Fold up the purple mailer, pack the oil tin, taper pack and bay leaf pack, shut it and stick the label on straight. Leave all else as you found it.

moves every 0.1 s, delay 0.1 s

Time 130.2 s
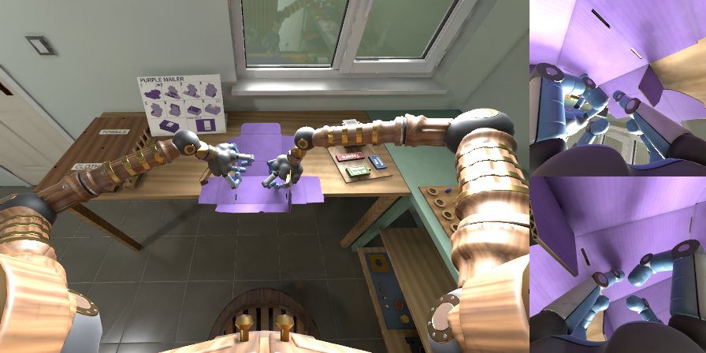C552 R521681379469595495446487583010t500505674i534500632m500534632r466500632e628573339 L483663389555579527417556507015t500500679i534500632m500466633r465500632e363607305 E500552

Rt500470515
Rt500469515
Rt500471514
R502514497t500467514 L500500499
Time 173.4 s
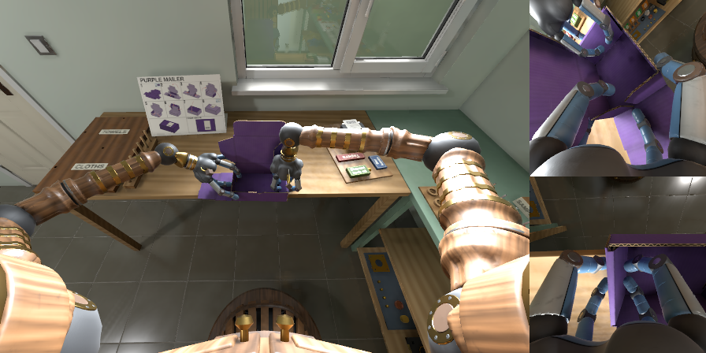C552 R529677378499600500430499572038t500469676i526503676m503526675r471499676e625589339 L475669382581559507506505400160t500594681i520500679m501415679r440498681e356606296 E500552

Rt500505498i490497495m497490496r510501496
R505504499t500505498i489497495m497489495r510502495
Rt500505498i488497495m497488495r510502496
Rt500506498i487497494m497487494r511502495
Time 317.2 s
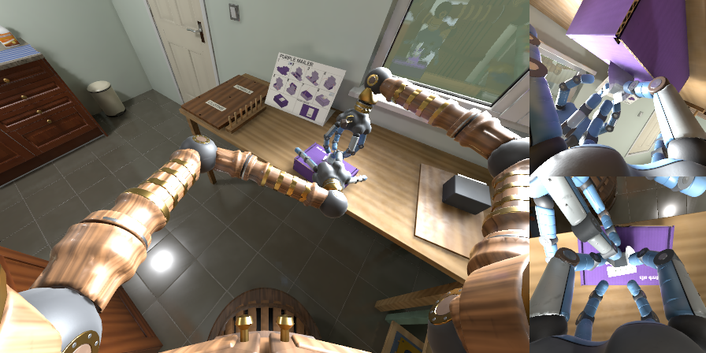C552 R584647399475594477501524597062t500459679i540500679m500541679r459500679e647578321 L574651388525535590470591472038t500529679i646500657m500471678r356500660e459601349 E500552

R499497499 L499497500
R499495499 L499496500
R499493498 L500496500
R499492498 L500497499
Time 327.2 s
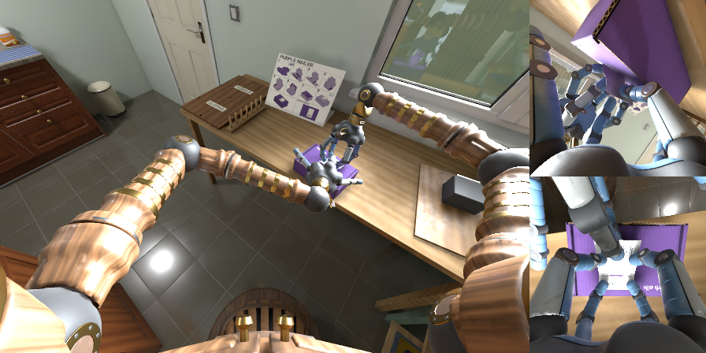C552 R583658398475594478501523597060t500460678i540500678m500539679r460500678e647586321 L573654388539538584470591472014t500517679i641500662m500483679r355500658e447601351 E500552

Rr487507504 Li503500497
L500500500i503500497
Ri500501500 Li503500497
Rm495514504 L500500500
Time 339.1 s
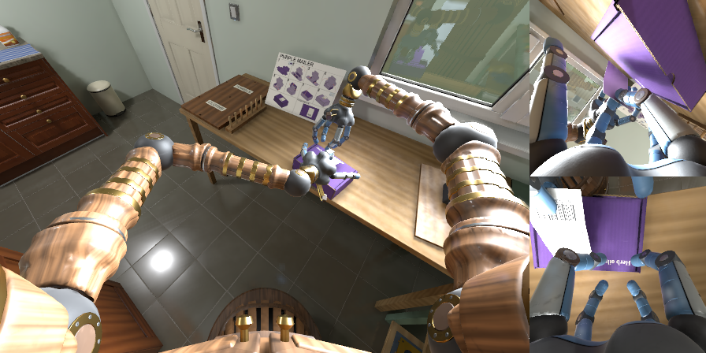C552 R578653420475594477501524597063t500459679i541502679m500541679r459500679e630580335 L572647387558540571470591473000t500507678i623500675m500492679r384500677e430599349 E500552

R513487463500502500500i500498500 L497508498498501502500e498497501
R513489461499502501500 L496508498e498497501
R510490466499502501500 L496508498499501501500e498499500
R507492475 L496507498499501502500
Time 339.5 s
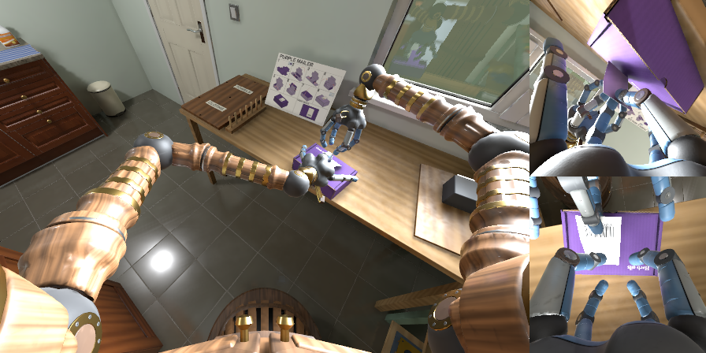C552 R584647405475594479504523597063t500459679i541500679m500541679r459500679e645579323 L570651387558543569467590471000t500507678i623500675m500492679r384500677e428598349 E500552

R503496487 L497504499499501501500
hold
R498499499
hold
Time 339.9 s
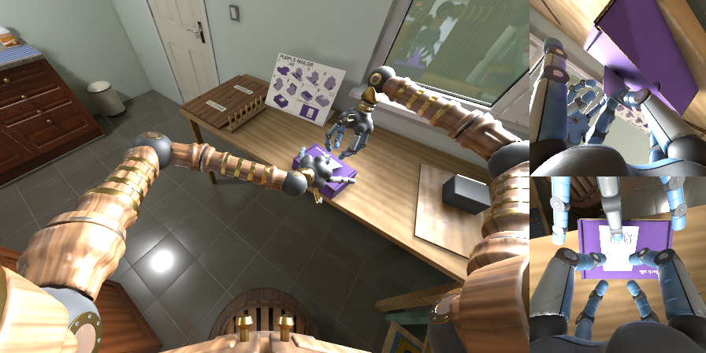C552 R586646400474594478505524597063t500459679i541500679m500541679r459500679e648580320 L570653387558545568466589471000t500507678i623500675m500492679r384500677e428598349 E500552

L499499498
hold
L499499498
L499499498
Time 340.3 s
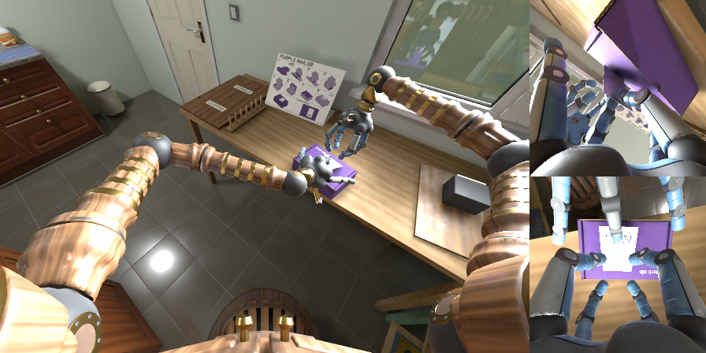C552 R585646400474594478504524597063t500459679i541500679m500541679r459500679e648580320 L570653386558545568466589471000t500507678i623500675m500492679r384500677e428598349 E500552

hold
hold
L502499499499498502500
L503499499498497504500
L503500499497498506500
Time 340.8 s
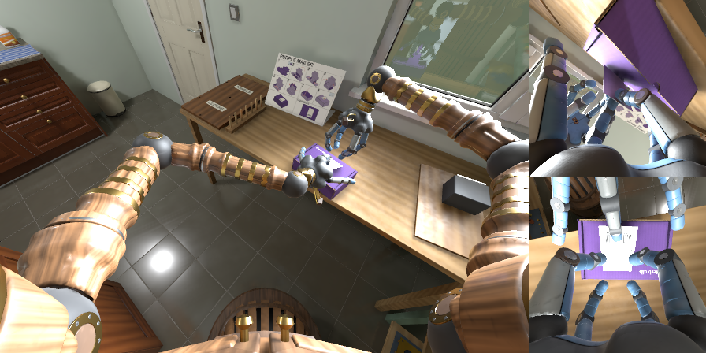C552 R586646400474594478504524597063t500459679i541500679m500541679r459500679e648580320 L571653386556547568464588469000t500507678i623500675m500492679r384500677e431597350 E500552

L500501499496499506500
L499502498495500506500
L499501499495500506500e509484505
L499500499
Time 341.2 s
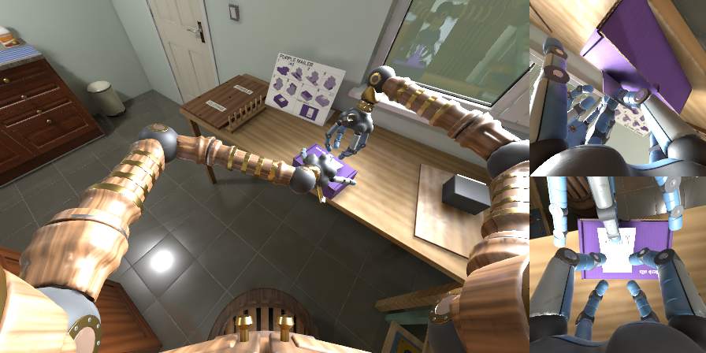C552 R585646400474594478504524597063t500459679i541500679m500541679r459500679e647580320 L571654386551556566457582463000t500507678i623500675m500492679r384500677e435590352 E500552

L499500499499500501500
hold
hold
hold
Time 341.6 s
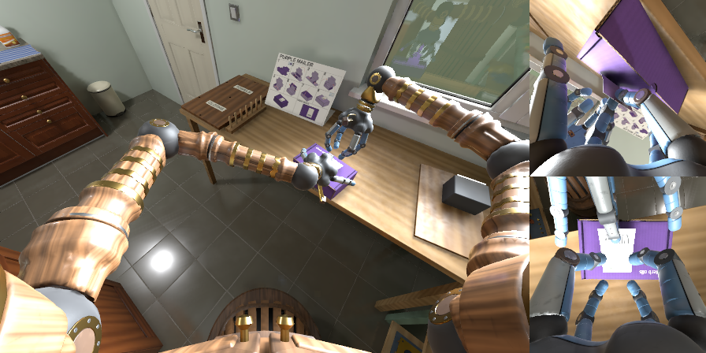C552 R585646400474594478504524597063t500459679i541500679m500541679r459500679e648580320 L571655386550558565455581462000t500507678i623500675m500492679r384500677e435590353 E500552

Li506500496m500514492
hold
L500498500
hold
L499499499
hold
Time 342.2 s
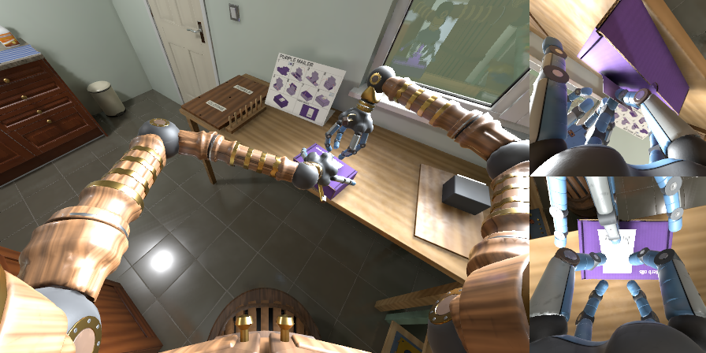C552 R585646400474594478504524597063t500459679i541500679m500541679r459500679e647580320 L571654386550558565455581462000t500507678i624500674m500492679r384500677e435589353 E500552

hold
L498502499498500502500
L498504499496500505500
L499504499495500506500e510485504
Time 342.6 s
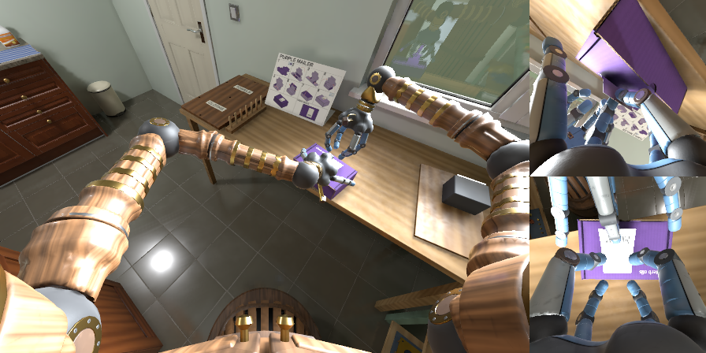C552 R585646400474594478504524597063t500459679i541500679m500541679r459500679e648580320 L571656386547561563452578460000t500507678i624500674m500492679r384500677e437588353 E500552

L499504499495500506500e511484504
L499504499495500506500
L500504499494500506500
L500502500495500506500
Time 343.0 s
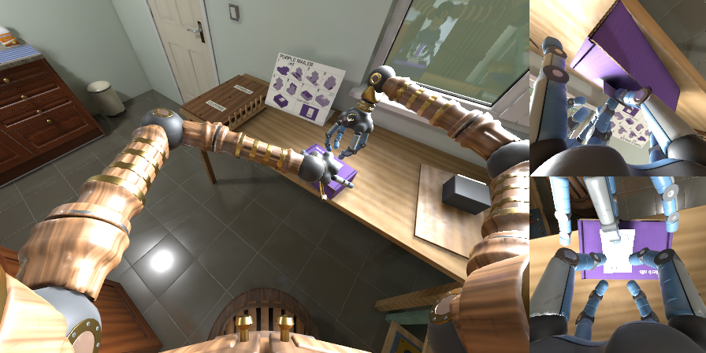C552 R585646400474594478504524597063t500459679i541500679m500541679r459500679e647580320 L570658386542570558446570454000t500507678i624500674m500492679r384500677e441582354 E500552

L500502499496500505500
hold
hold
hold
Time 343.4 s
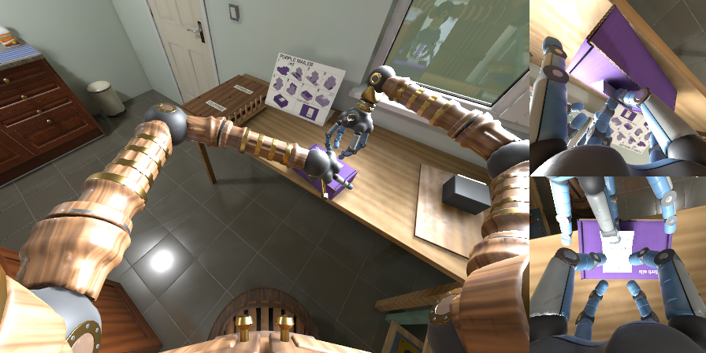C552 R585646400474594478504524597063t500459679i541500679m500541679r459500679e647580320 L571659386538574555443566451000t500507678i624500674m500492679r384500677e443580355 E500552

R494504494498500502500e497504502
R489509488496500505500e497510501
R486511485495500506500
R485513484494500507500
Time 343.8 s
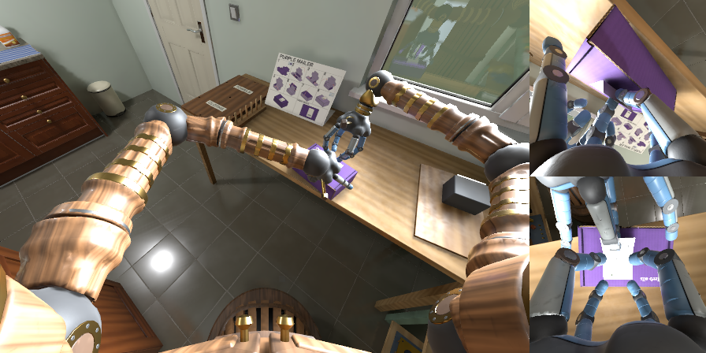C552 R581649396469591473503529596063t500459679i541500679m500541679r459500679e647583320 L571659386538574555443566451000t500507678i624500674m500492679r384500677e443580355 E500552

R486513486495500506500
R489512489497500503500
R491511492
R493511493
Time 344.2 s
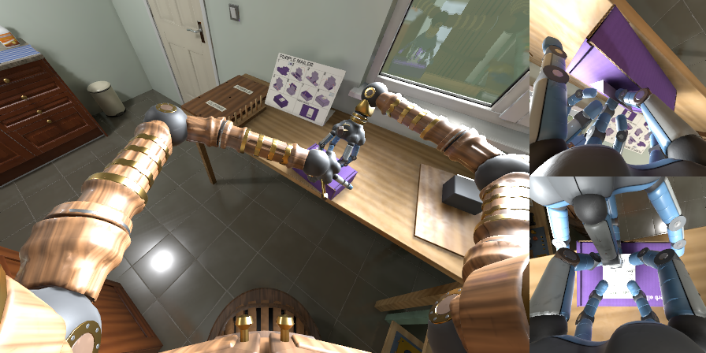C552 R577655391464588469501534594063t500459679i541500679m500541679r459500679e647589319 L571659386538574555443566451000t500507678i624500674m500492679r384500677e443580355 E500552

R496511496
R498509498
Ri500501500
R498505498r498502501
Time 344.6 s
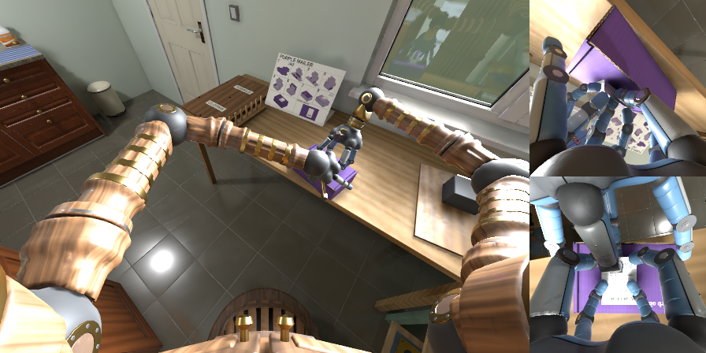C552 R576658391463588469501534594061t500459679i542499679m501539678r461498678e647592318 L571660386538574555443566451000t500507679i624500674m500492679r384500677e443580355 E500552

Rm499503502
Ri499502500r497503502
Ri498503500m498504502
Ri498503501
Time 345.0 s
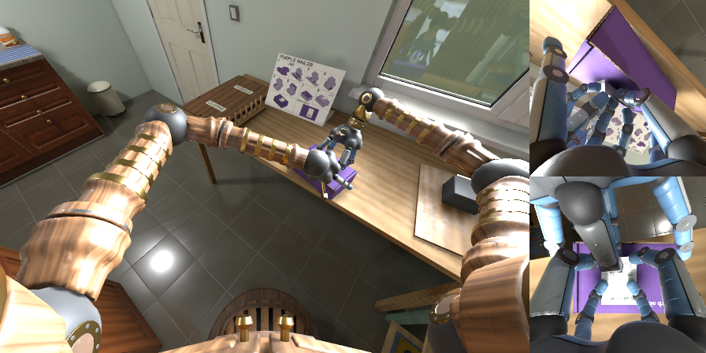C552 R576658391463588469501533594060t500459679i542499678m501539678r461498678e647592318 L571659386538574555443566451000t500507679i624500674m500493679r384500677e443580355 E500552

Rm498505503r496504503 Lt500499500i501500500m500497501
Ri498503501 Lt500499500
R498505498i498504500r495505502
Rm497506503 Lt500498499m500497501
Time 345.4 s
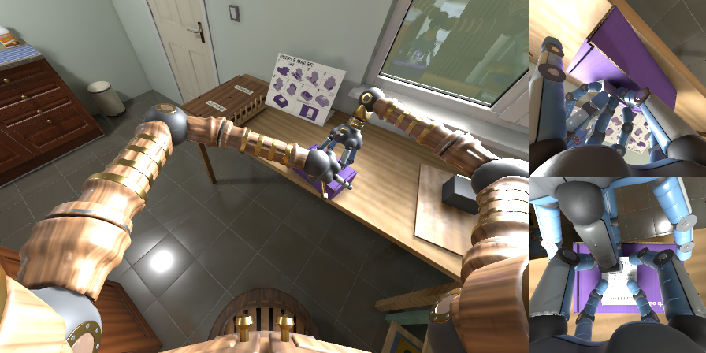C552 R576658391464588469501534594061t500459679i540500679m501539679r461498679e647592318 L571659386538574555443566451000t500510681i624500674m500490679r384500677e443580355 E500552

Rr494505502 Lt500497498m500497500
Ri500501500 L499499500m500497500
Rt500501500m497507502r494506502 Lt500497498m500497500
Ri501500500r493506502 Lm500497500
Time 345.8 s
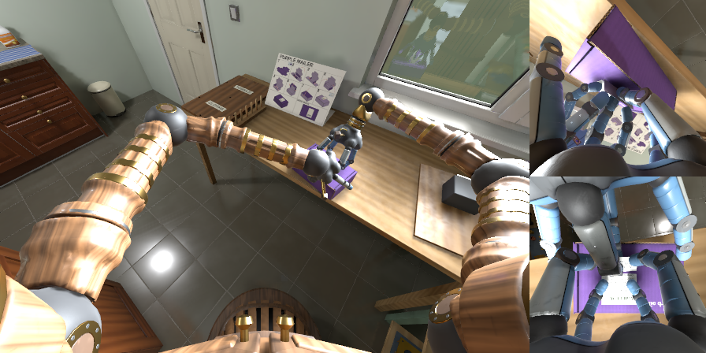C552 R576658391464588469501533594060t500459679i539502679m501539679r461499679e647592318 L571659387538574555443566451004t500510680i624500674m500487679r384500677e443580355 E500552

Rm497508502 Lm500497500
Ri501499500r493506502 Lm500497500
Ri501499500m497508503r492506503 Lm500497500
Ri501498500 Lm500497500
Rm496509503r491507502 Lm500497500
Lm500497500
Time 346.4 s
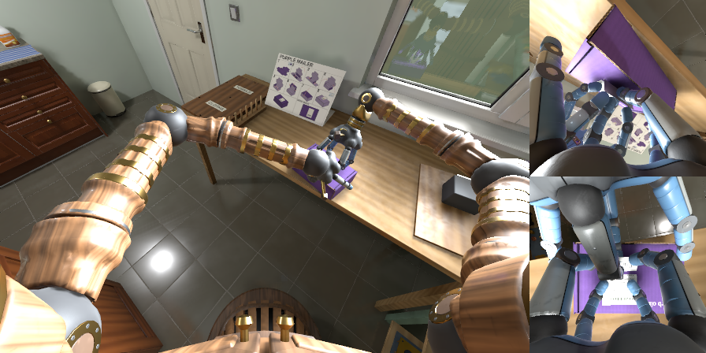C552 R576658391464588469501534594060t500460679i540500679m501540678r461499678e647592319 L571659387538574555443566451009t500511680i624500674m500482679r384500677e443580355 E500552

L497499498m500497500
Rt500500499 L494498495m500497500
Rr491507503 L491498493m500497500
Rt500499500m496510503r490507503 L489497491m500497500
Rm495511504 L487495488m500497500
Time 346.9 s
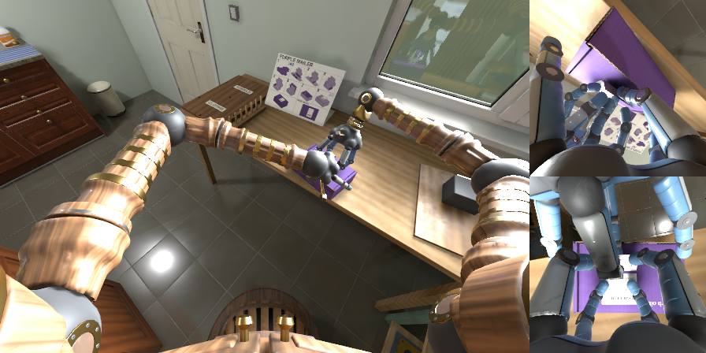C552 R575658391464588469501534594059t500460678i541500679m502539678r462500678e646592318 L568660385538574555443566451013t500511681i624500674m500478679r384500677e440580355 E500552

Rm494512504r488506504 L486494486501500499500m500497500e487496500
Rr487506504e498500502 L482489483501500498500m500497500
Rm493513504 L479484481501500498500m500496500
Rr486507505 L479481481502500498500
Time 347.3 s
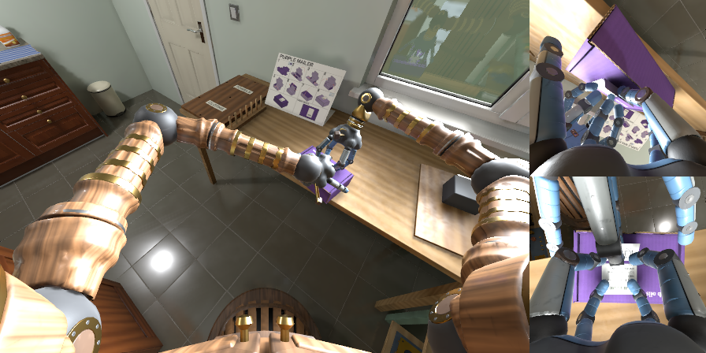C552 R575658390463588469501534594059t500459679i541500679m502538678r463500677e647591318 L563657380540573556444568452019t500514682i624500674m500475679r384500677e433579354 E500552

Rm492515504r485507505 L482483483
Rr484507505 L489489489
Rm493515504r484505505 L496496495500500500500
R500506499499500501500r488503503
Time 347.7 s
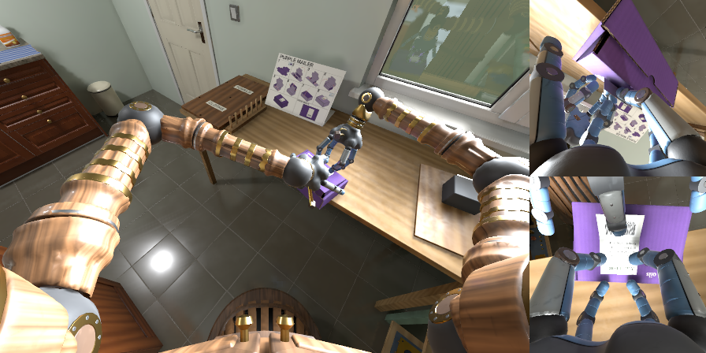C552 R576658391464588469501533594062t500459679i541500679m498540678r458503679e647590319 L557651375541571557445570453017t500509679i624500674m500472679r384500677e429578354 E500552

R499506498r488502503 L500500499
Rm497513504r490501502
Rm498512504r491500502
R498503497r492500502
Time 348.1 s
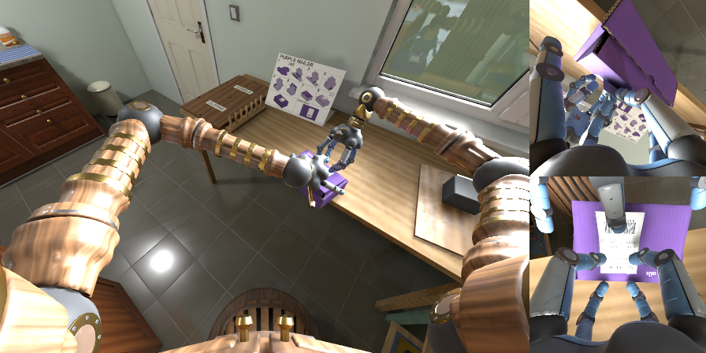C552 R576658391464588469501533594063t500459679i541500679m497542679r456503680e647591319 L557652375541571557445569453016t500508679i624500674m500472679r384500677e429578354 E500552

R499495498m499512504r493499502
R502487501499500500500r503498499 L502500500
R507481507501500498500m501505501r509497498 L506500504
R513479512503500496500m503492498r509498498 L510500508e511496502
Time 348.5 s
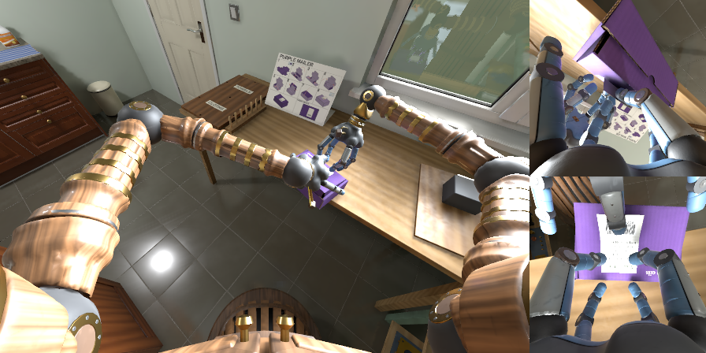C552 R577654392464588469501533594074t500459679i541500679m496552683r452502681e647588319 L558652375541571557445569453016t500508679i624500674m500472679r384500677e430578354 E500552

R519481517504500494500m503489497 L512500510499500500500e513496502
R521484520505500494500m502491497 L514501511
R518488518505500494500 L513501512500500501500
R513491513504500495500e497487505 L513500512
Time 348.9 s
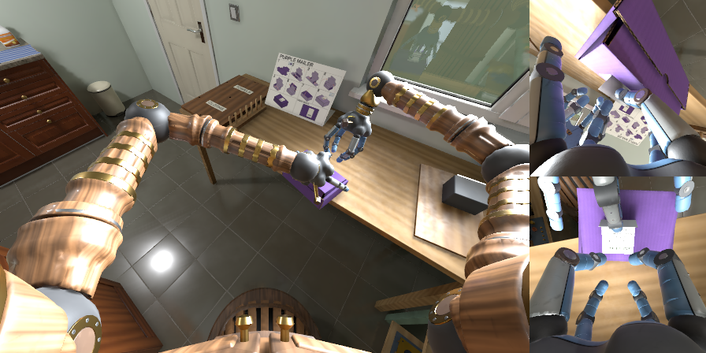C552 R586647400471592475504527596064t500459679i541500679m499542679r459501679e647581321 L564653380540572556445568452016t500508679i624500674m500472679r384500677e436577355 E500552

R506494505 L512501510500500500500
L511502509
L511503509500500500500
L509504508499500500500
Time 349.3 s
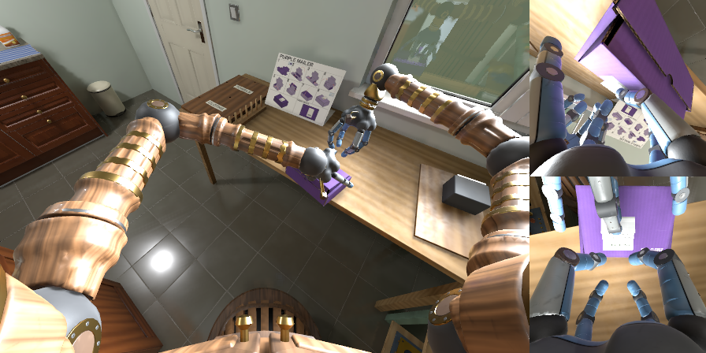C552 R589645403474594478504524597063t500459679i541500679m500542679r459501679e647578321 L569654385540572556444568452016t500508679i624500674m500472679r384500677e441578355 E500552

L508505506499500501500e513501500
L506505505e511501500
L503505503e507502500
L502507501500500500500
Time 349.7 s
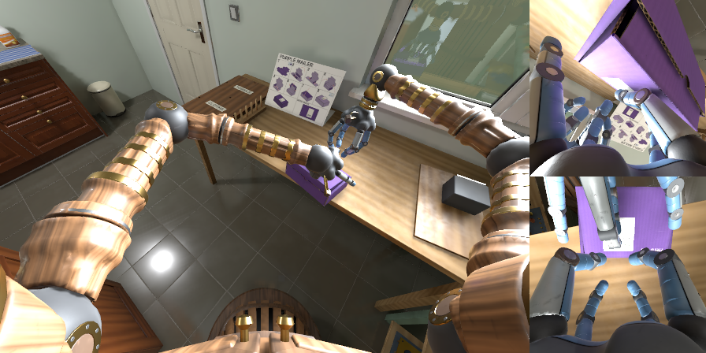C552 R589646403474594478505524597063t500459679i541500679m500542679r459501679e647579321 L573656388539574556443567452013t500505678i624500674m500472679r384500677e445578355 E500552

L501506501499500501500
L500505500
hold
hold
